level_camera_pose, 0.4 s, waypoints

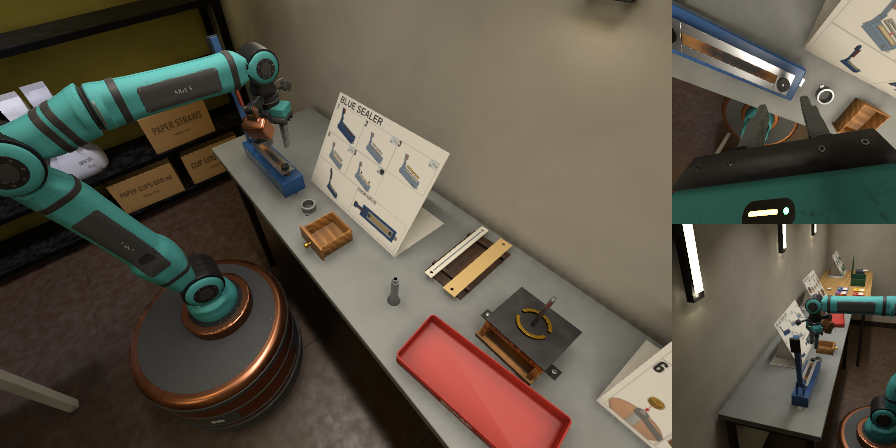R -220 525 827, 0 100 0, 95 0 -30, 44. Base. Camera 710, -7 74 67, 100 9 0
R445631457500600500595500470044 B500500500

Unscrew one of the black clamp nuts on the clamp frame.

R445654457
